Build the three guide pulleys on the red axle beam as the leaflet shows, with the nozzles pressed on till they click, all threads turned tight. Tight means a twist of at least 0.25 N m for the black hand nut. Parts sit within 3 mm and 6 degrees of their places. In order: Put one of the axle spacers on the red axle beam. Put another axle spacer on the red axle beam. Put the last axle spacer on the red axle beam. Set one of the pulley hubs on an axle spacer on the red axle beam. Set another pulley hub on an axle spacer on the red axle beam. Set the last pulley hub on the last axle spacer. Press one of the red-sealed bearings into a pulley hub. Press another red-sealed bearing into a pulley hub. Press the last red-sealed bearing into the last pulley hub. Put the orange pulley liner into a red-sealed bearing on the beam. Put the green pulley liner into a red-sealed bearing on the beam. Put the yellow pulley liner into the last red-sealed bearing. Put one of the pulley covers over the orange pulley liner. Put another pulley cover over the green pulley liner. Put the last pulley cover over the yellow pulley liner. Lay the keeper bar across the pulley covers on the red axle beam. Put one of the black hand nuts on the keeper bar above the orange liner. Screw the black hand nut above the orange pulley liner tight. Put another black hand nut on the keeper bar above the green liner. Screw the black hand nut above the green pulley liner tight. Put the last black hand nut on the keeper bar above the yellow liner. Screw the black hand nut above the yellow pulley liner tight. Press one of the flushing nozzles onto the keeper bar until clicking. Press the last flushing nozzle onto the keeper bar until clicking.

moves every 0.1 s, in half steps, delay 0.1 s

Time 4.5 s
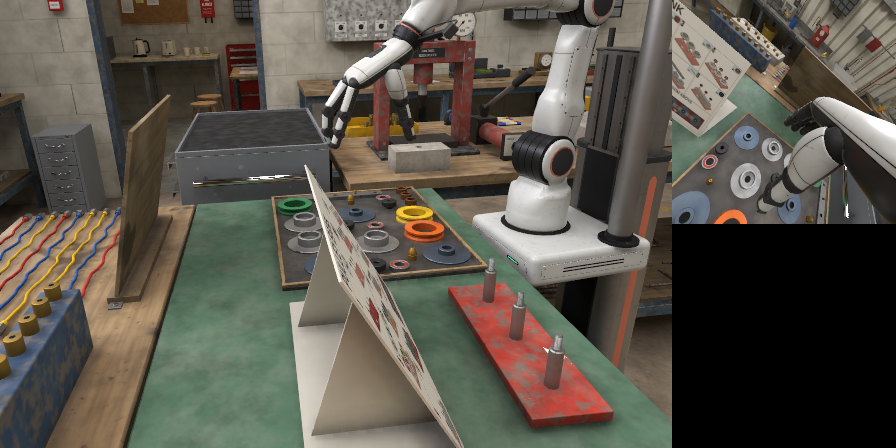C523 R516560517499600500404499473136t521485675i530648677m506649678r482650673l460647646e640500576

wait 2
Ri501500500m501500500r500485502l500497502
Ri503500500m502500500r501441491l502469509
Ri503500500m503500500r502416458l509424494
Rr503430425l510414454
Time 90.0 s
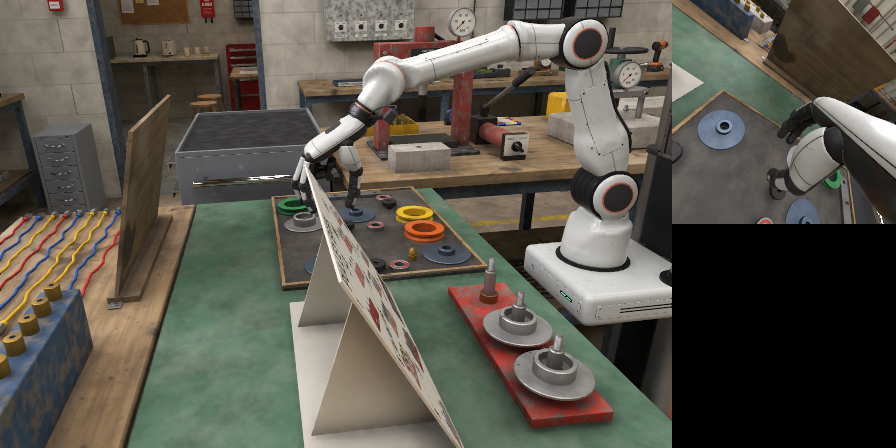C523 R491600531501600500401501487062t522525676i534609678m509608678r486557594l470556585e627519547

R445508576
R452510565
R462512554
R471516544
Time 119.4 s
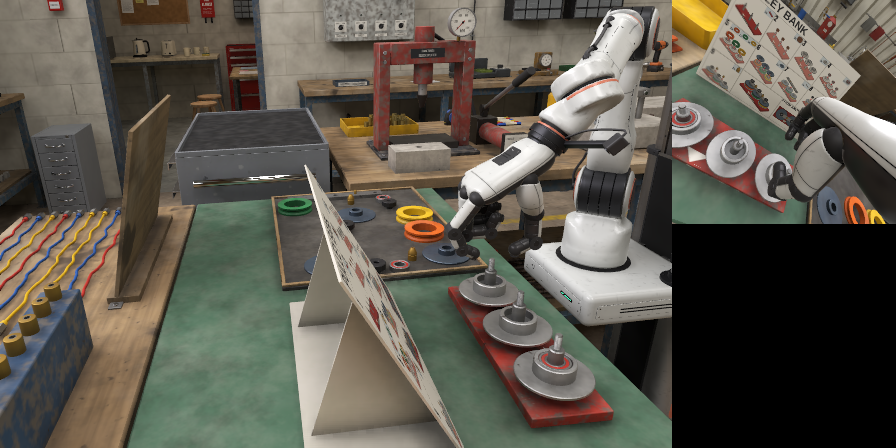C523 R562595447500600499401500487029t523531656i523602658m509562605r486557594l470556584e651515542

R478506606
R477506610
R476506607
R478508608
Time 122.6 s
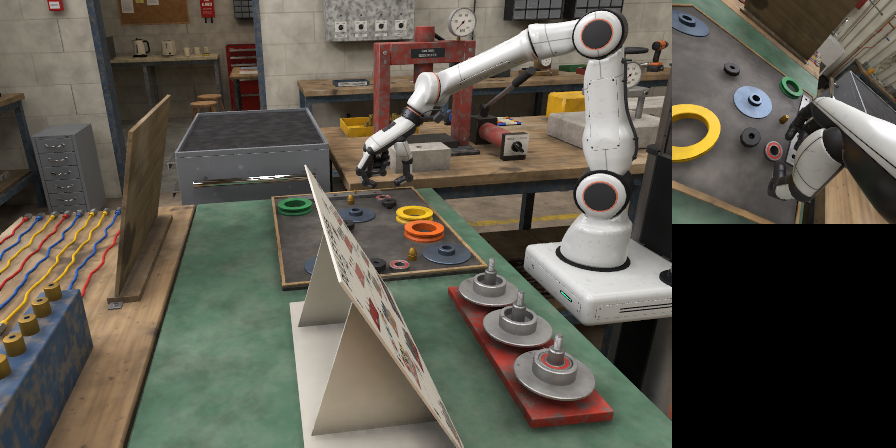C523 R529614599500600500401500487029t523531656i523602658m509562605r486557594l470556584e644515558

hold
hold
R502498499
hold
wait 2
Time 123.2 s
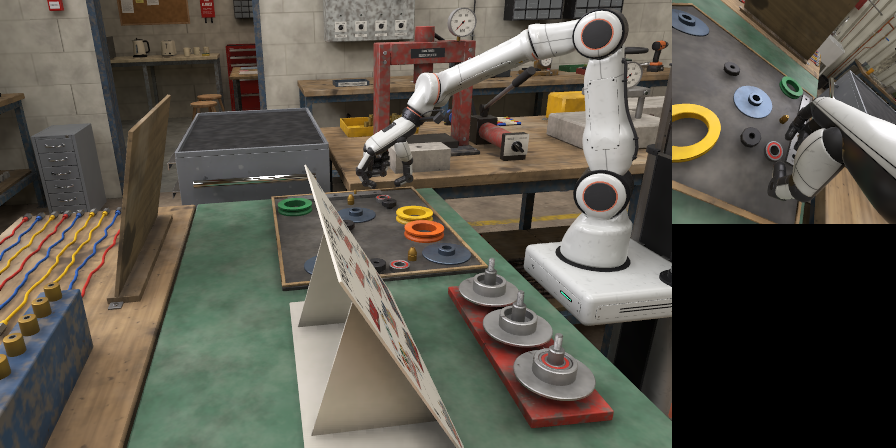C523 R529614599500600500401500487029t523531656i523602658m509562605r486557594l470556584e644515558

hold
hold
R501500498
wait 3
R494510492
R489524488
R493532490
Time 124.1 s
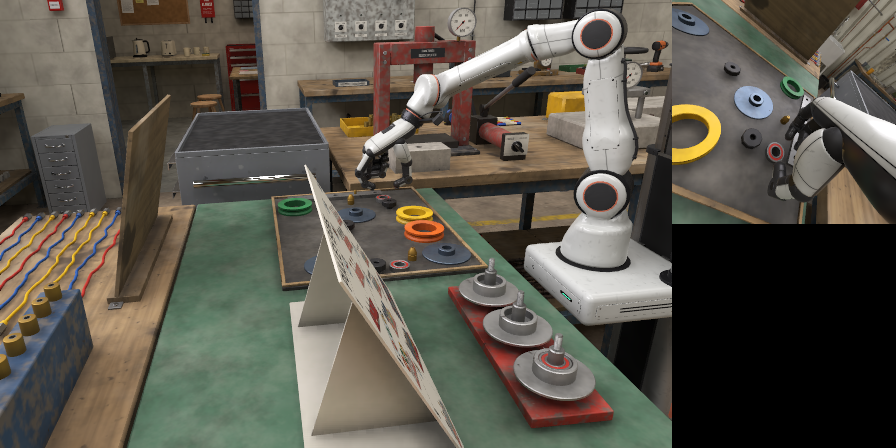C523 R528616598500600500401500487029t523531656i523602658m509562605r486557594l470556584e643515558

R497530495t500502499i500498499
R501524498t500502500
R502516501t500502499
R502506501t500503499i500498499r500500499
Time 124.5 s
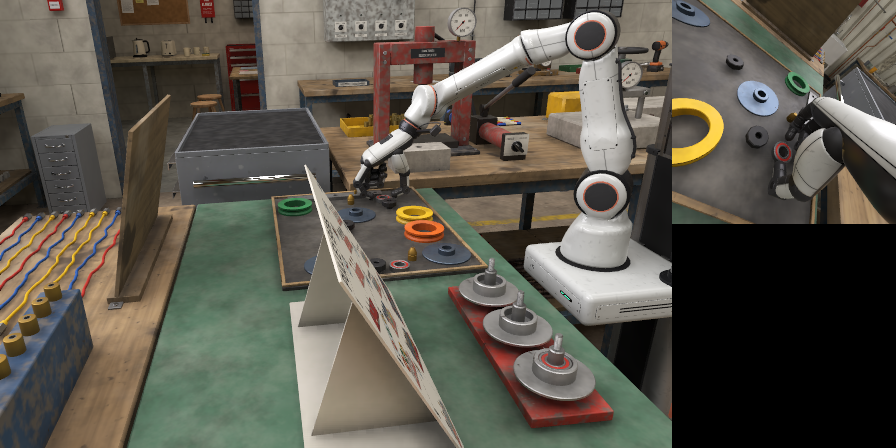C523 R527622597500600500401500487027t523533655i523600657m509562605r486557594l470556584e640516559

Rt500506498i501494498m500500496r500500496l500500497
Rt500501499i500499499m500500501r499500500l500500501
R501498498t500502500i500498500r500500501l500500501
Rt500500501m500500502
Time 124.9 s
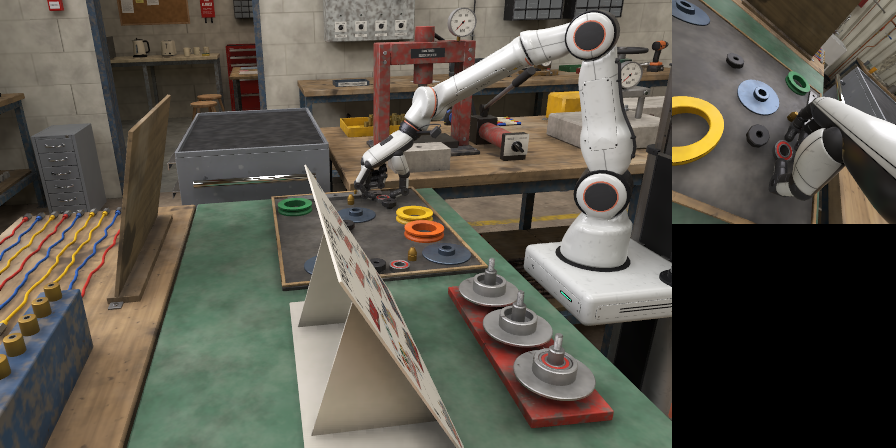C523 R527623597500600500401500487022t523536654i524597656m509562604r486557592l470556584e640516559

Rt501504499i501495499m500500498r500500498l500500498
Rt501507498i501492498m500499495r500500496l501500496
Rt501509497i501492497r500500496l501501496
Rt501509498i501492498m500500495r500500496l501501496
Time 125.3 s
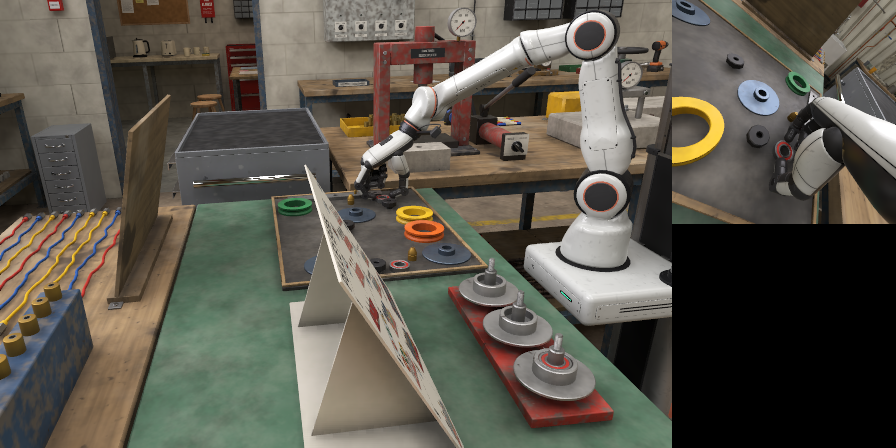C523 R527623597500600500401500487018t524538654i524594656m509561602r486557590l470556582e640516559

Ri501492497m500500495r500500496l501501496
Rr500501496
Rt501509497i502491497m500500496r500501496l500501497
R500498500m500500496r499501496l500501497
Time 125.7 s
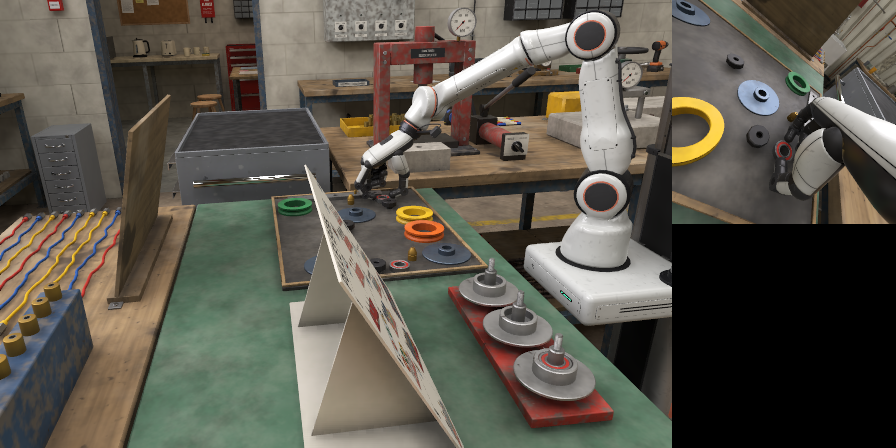C523 R527623597500600500401500487018t524539654i524594656m509561596r486557586l470557577e640516559

R502480501
R503458497m500501496r499501497l500501497
R505436481
R510428459r500502498l500501498
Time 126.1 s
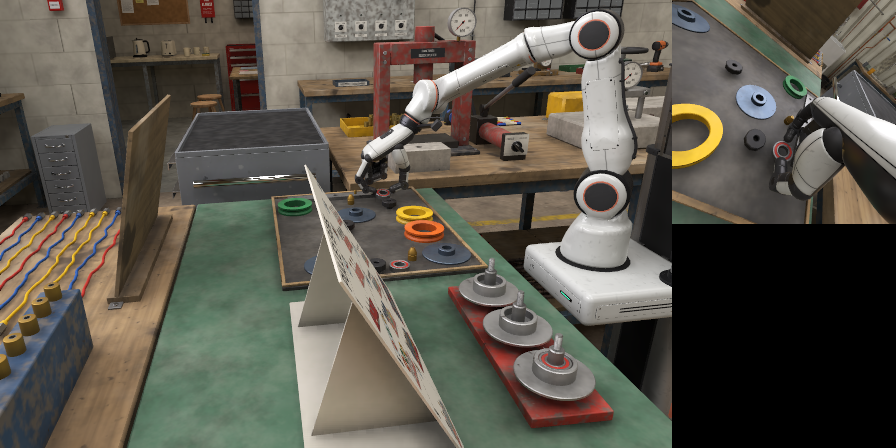C523 R527617596500600500401500487018t524539655i525594656m509562591r486558581l469559574e642516558

R518440430m500502498
R524462407
R528478396r500502499
R528484394500500500500
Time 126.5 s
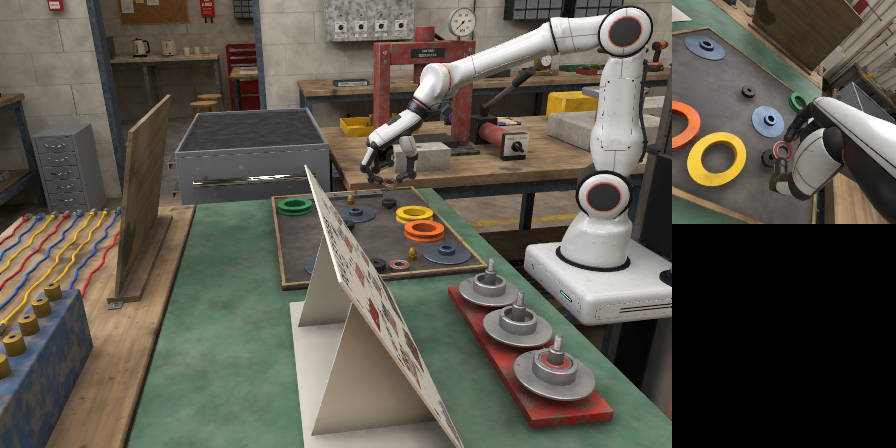C523 R531606580500600500401500487019t524539655i525594656m509564589r486560580l469559572e653514551

R528488394
R528488396
R528488396
R528490396
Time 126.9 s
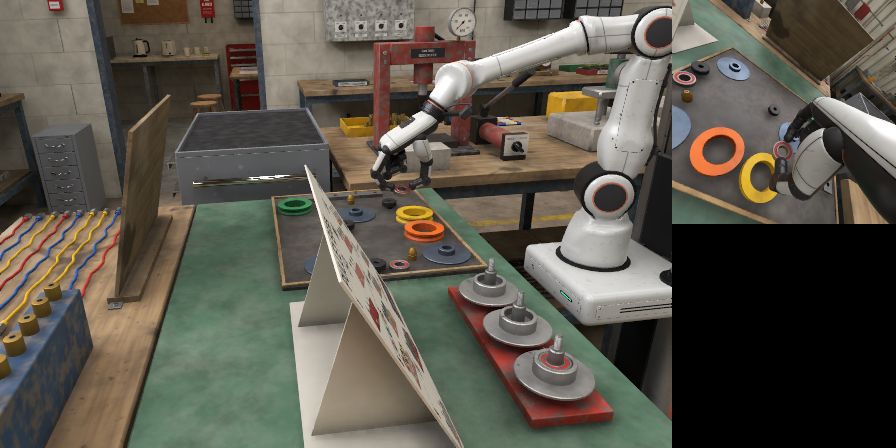C523 R537603556499600501401499487019t524539655i525594656m509564589r486561580l469559572e667515548

R528488396
R528488394
R526488395498500499500
R526488395
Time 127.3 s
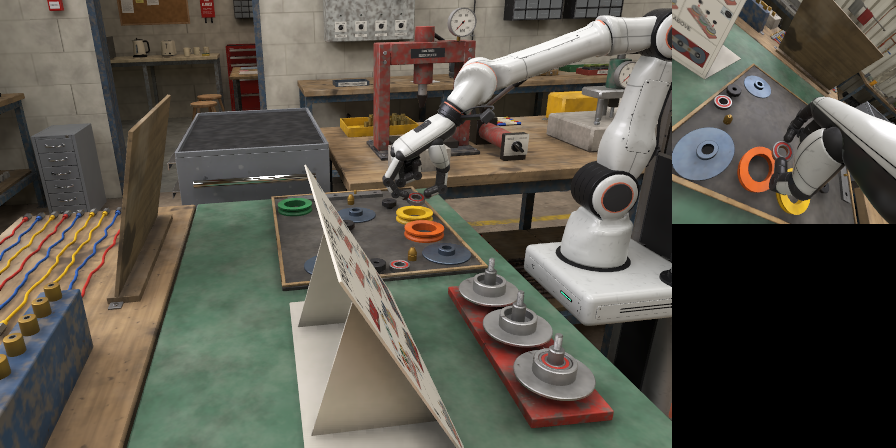C523 R543601533499600501401499487019t524539655i525594656m509564589r486561580l469559572e675516551

R526488395
R528488396
R527488397
R526488393
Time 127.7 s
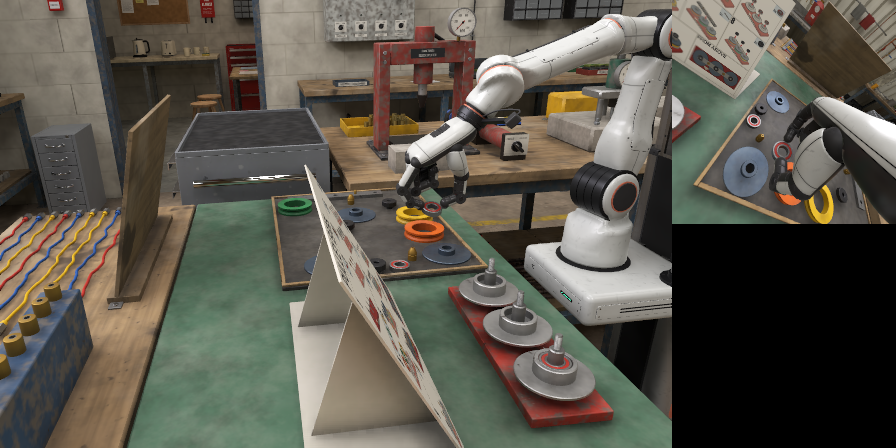C523 R548599510499600501401499487019t524539655i525594656m509564589r486561580l469559572e675517557

R526488393
R526490395
R526488395
R526488395
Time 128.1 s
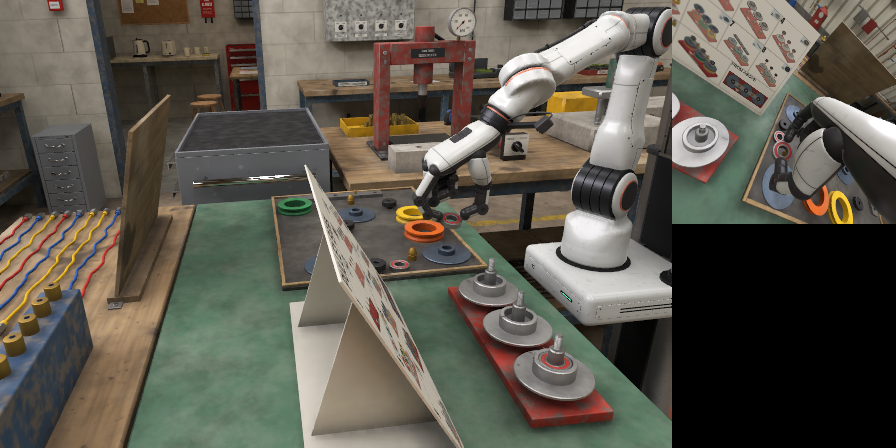C523 R554596486499600500401499487019t524539655i525594656m509564589r486561580l469559572e668515559

R526488395498500499500
R526490395
R527490397
R527490399
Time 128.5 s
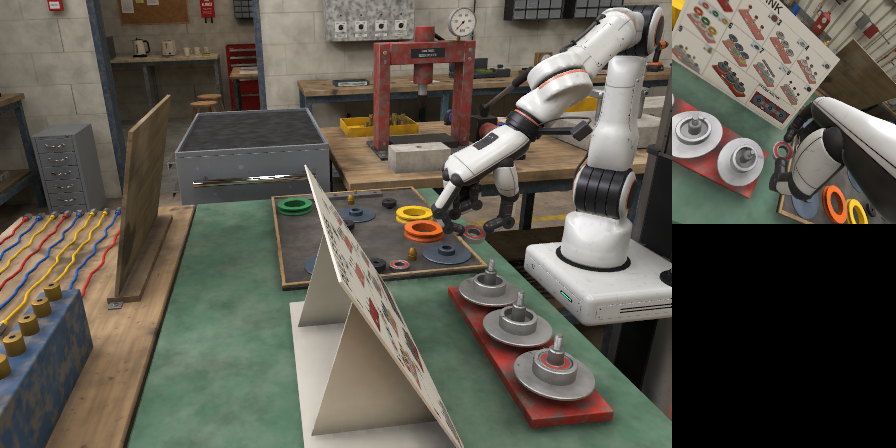C523 R560594463499600501401499488019t524539655i525594656m509564589r486561580l469559572e658514552

R522490408
R519492418
R518494430
R518496438498498499500
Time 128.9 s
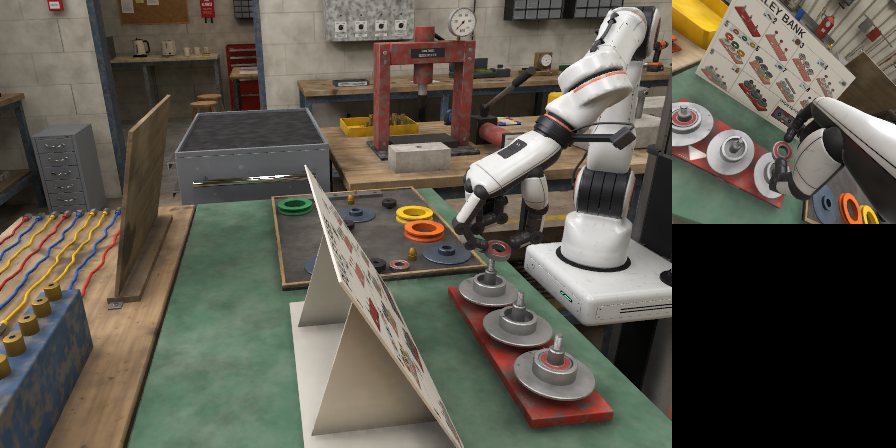C523 R565592443500600501401500488019t524539655i525594656m509564589r486561580l469559572e650515541

R515500446
R513502454
R510506463
R506506471
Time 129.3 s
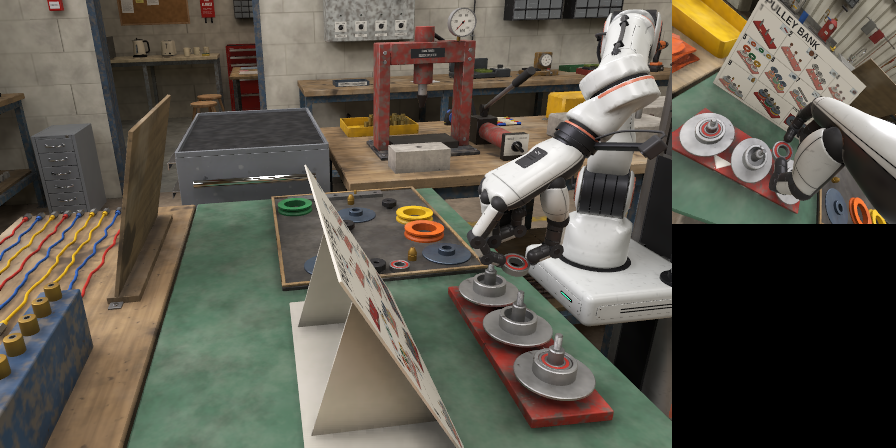C523 R568593431500600501401500487019t524539655i525594656m509564589r486561580l469559572e647516532

R506508479
R504510485
R502510492
R503510497
